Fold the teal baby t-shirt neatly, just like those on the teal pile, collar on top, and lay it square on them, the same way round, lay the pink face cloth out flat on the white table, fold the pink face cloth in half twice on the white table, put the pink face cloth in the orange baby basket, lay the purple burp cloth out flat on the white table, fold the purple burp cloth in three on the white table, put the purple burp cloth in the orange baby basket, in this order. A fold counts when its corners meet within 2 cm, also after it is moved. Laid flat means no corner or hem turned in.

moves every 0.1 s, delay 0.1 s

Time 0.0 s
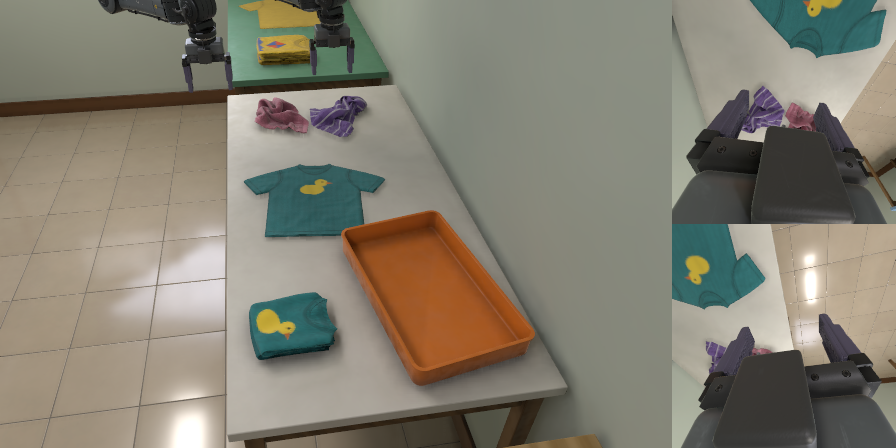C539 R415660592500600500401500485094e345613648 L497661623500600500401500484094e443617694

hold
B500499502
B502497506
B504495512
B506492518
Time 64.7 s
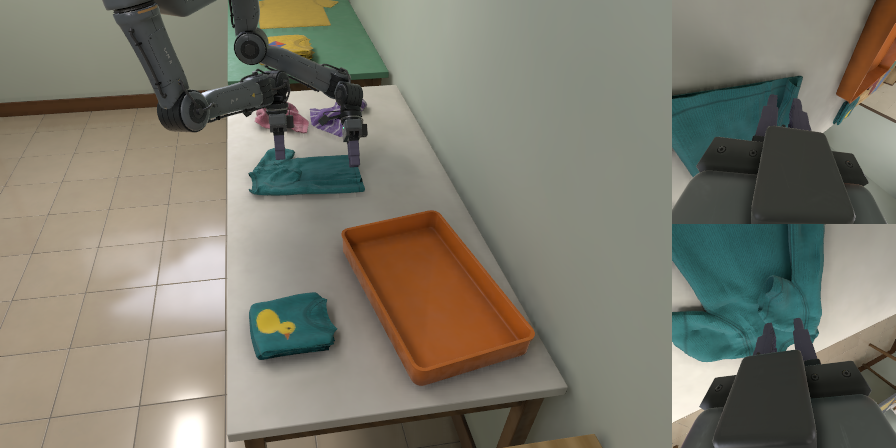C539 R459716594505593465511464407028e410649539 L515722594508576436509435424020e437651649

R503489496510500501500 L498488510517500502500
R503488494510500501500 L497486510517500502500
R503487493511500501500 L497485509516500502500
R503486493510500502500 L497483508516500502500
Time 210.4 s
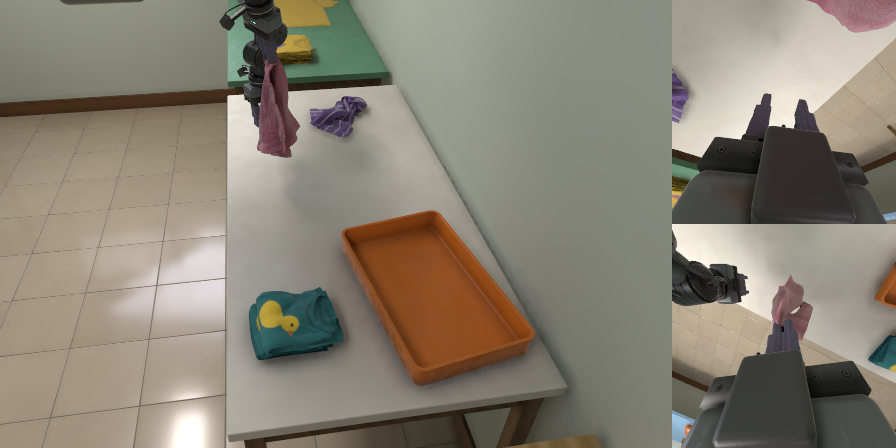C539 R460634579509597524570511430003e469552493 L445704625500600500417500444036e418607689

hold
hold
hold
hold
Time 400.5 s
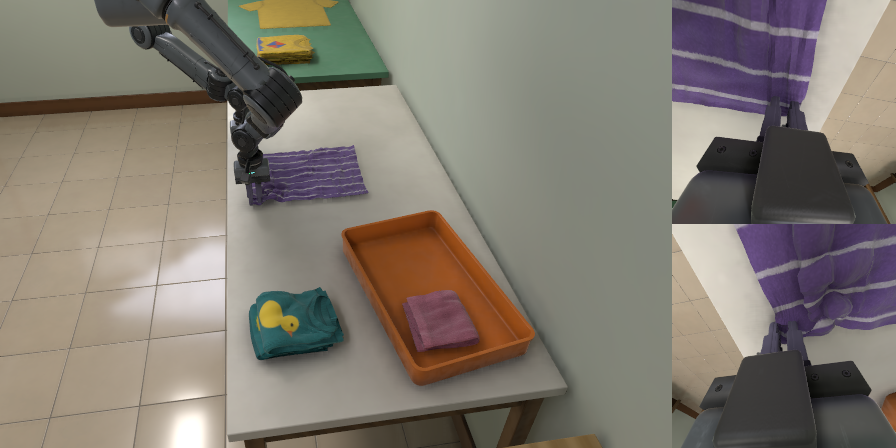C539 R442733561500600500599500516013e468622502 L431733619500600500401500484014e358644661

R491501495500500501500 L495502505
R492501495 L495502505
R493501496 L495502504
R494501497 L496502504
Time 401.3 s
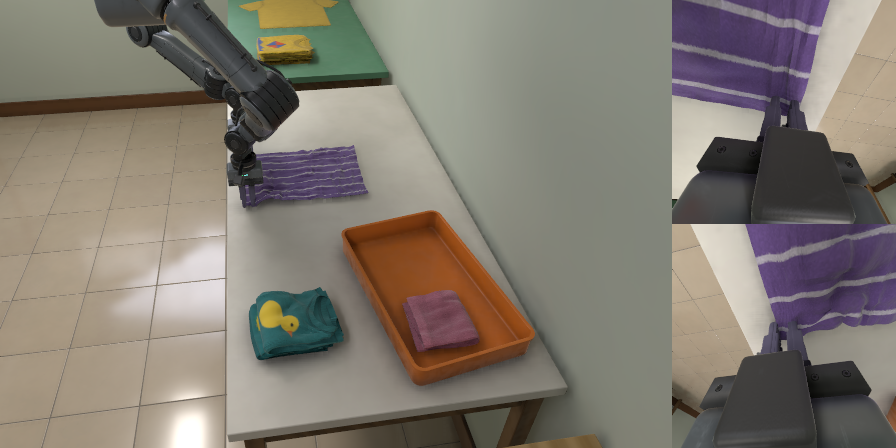C539 R438733559500600500599500516013e467623499 L429733621500600500401500484014e356643662

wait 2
R498501499 L497502502
R496501498 L496502502
R495501498 L495502502
R494501498 L495502501
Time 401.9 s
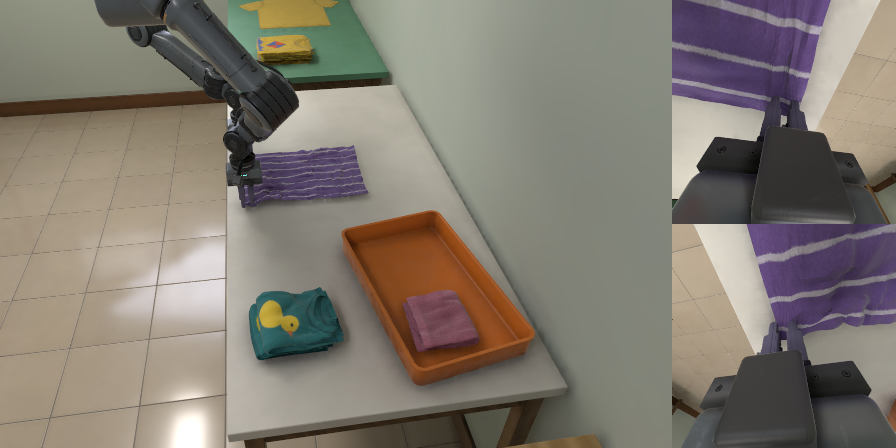C539 R437733559500600500599500516013e467623499 L428733621500600500401500484013e355643662

R495501498 L495502501
R496501498 L495502501
hold
hold
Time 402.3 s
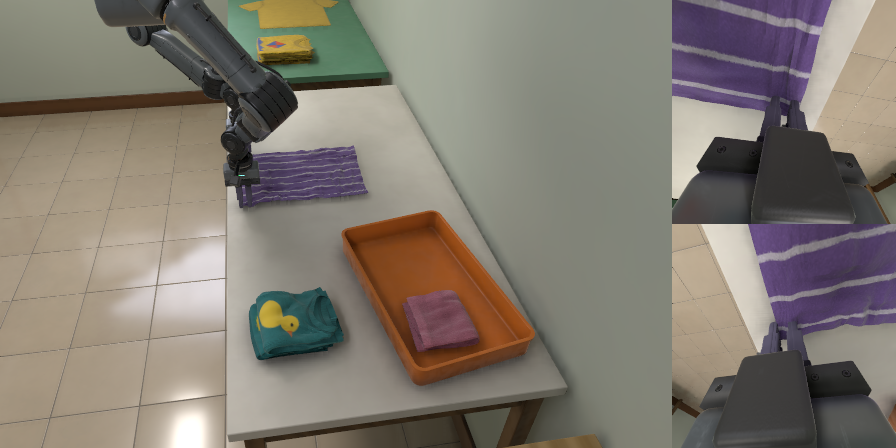C539 R436733558500600500599500516013e466623499 L427733621501600500401500484013e355642663

hold
R499499499 L497500502
R499497499 L497498502
R499494500 L499494501
R501490500 L501490500
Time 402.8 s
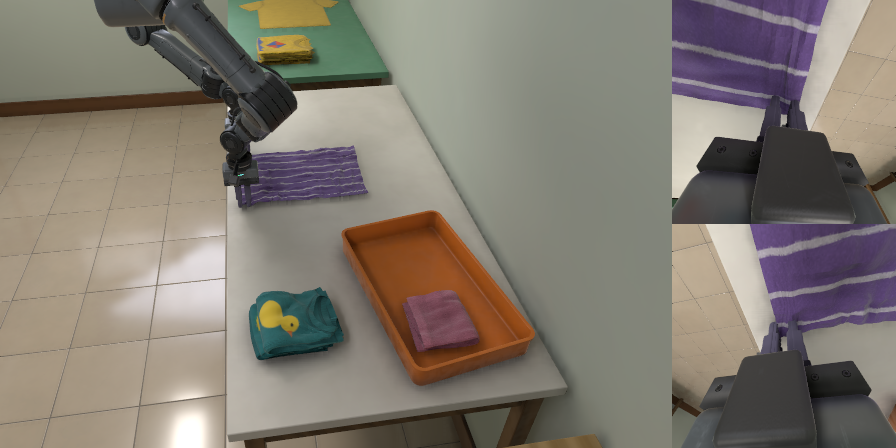C539 R435732558500600500599500516013e466623498 L427733622500600500401500484014e354642663

R501486501 L501486500
R502482500 L501482500
R505477500e508490497 L503477501
R508475500 L506474501
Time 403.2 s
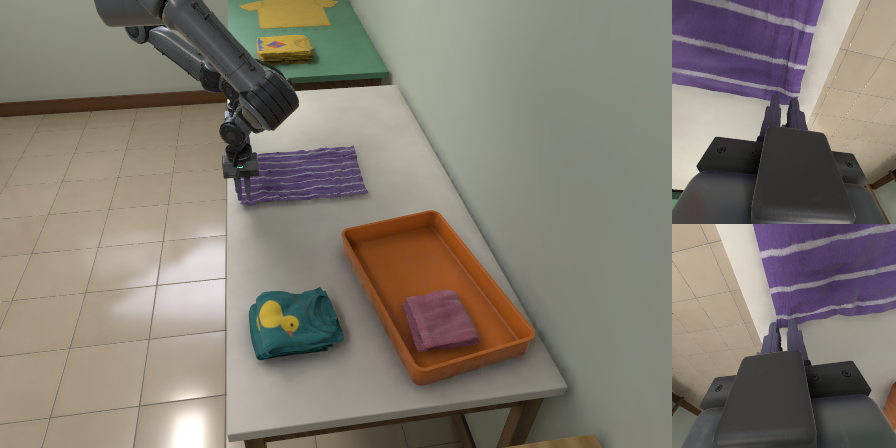C539 R436725558500600500599500516013e467621497 L427726622500600500401500484014e353641665

R509476501 L507475502
R508478501 L506478502
R507482500 L505483502
R505488500 L504488501
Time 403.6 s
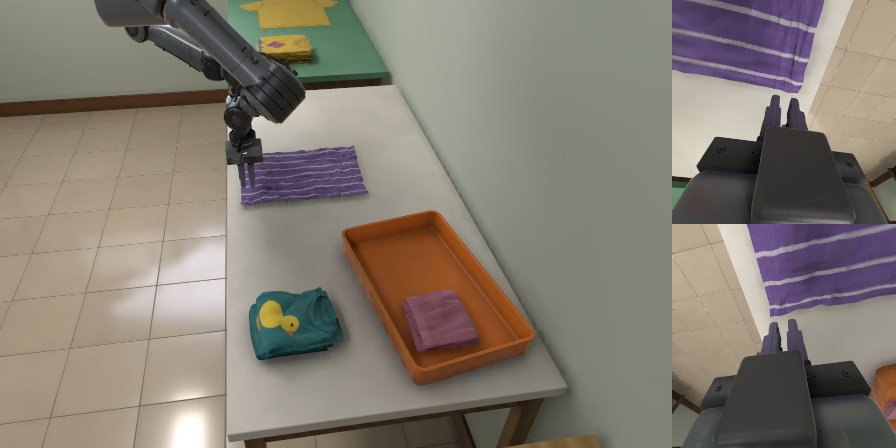C539 R440715558500600500599500516013e471617495 L430715623500600500401500484014e353640666

R503494500 L502494500
hold
L500500500
hold
R499501501500500500518 L500501500500500500517
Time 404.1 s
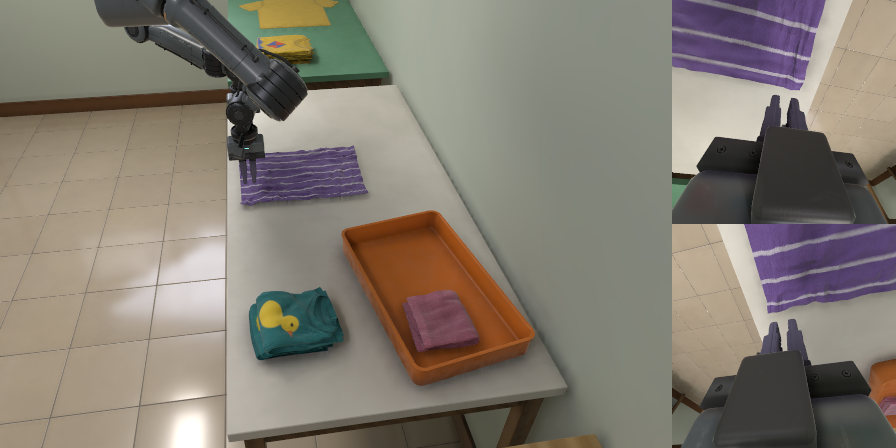C539 R441712558500600500599500516013e472615495 L431712623500600500401500484014e353641666

R499504501 L499504500
R498508502 L499508499
R497512503 L498512498
R497515503 L498515497
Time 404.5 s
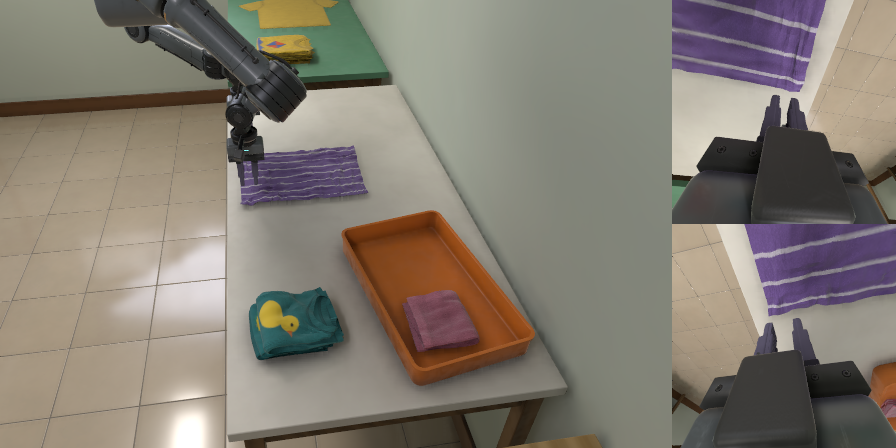C539 R440715559500600500599500516031e471616495 L430715623500600500401500484014e353641666

R496518503 L497518497
R495520504e497508507 L497520498
R496520504e497507508 L497520498
R497520503e496507506 L498520498
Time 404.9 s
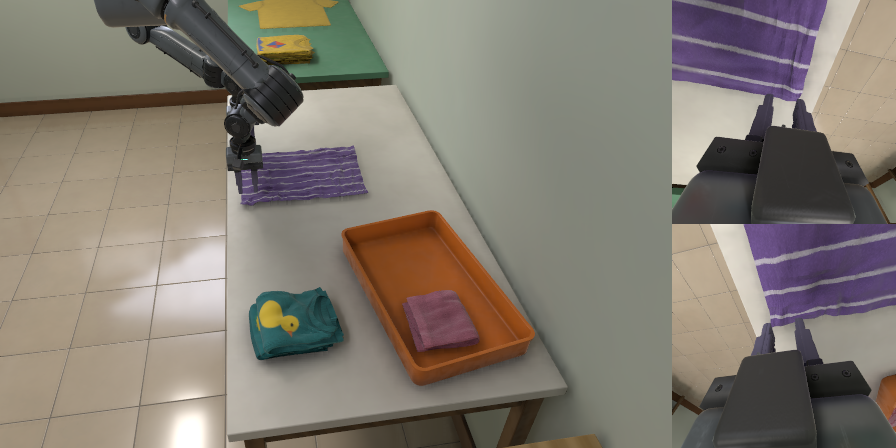C539 R439723561500600500599500516031e469620498 L429723621500600500401500484031e354641665

R498518502 L499518498
R500515501 L499515499
R500512500 L500512500
R500509500 L500509501
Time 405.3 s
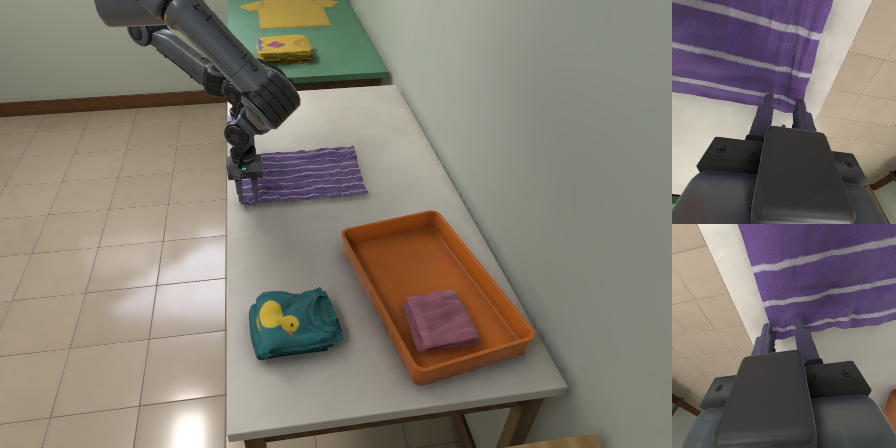C539 R438731561499600500599501516031e468623501 L428731621500600500401500484031e356642663

R500506500 L500506500
R500505500 L500505500
L501503500
R500502500 L500502500
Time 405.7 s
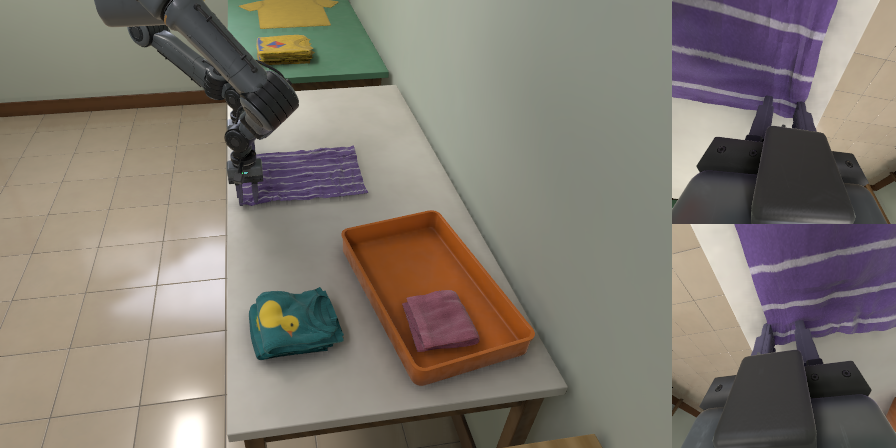C539 R438733561500600500599500516031e467624501 L428733621500600500401500484031e356643663

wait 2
R501502500500500500497 L500502500500500500497
L501502500500500500496
L501502500500500500508
R501502500500500500496
R501502500500500500508
R500502500500500500497 L500502500500500500497
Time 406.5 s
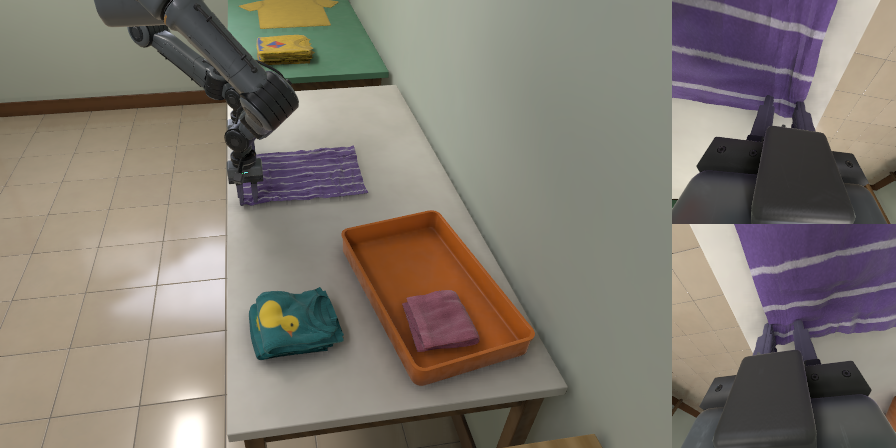C539 R438733561500600500599500516027e467624501 L429733621500600500401500484027e357643663

hold
hold
hold
L499502500500500500508
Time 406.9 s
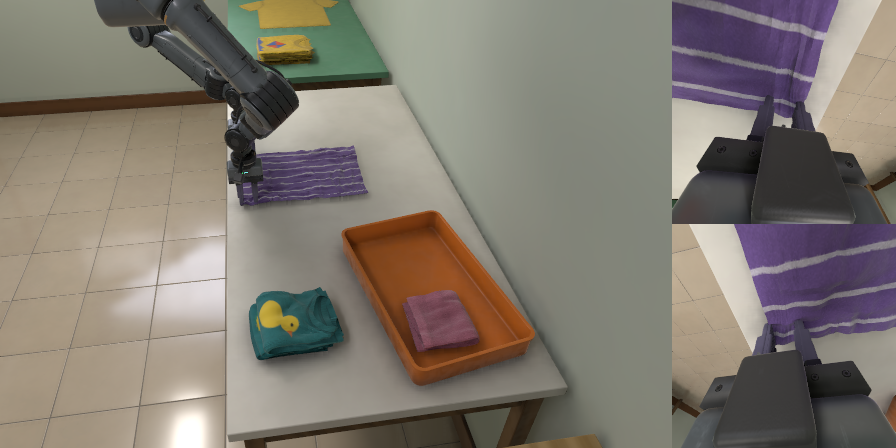C539 R438733561500600500599500516029e467624501 L429733621500600500401500484028e357643662

R500502499500500500497 L499502500500500500497
hold
R500502499500500500497
L499502500500500500496
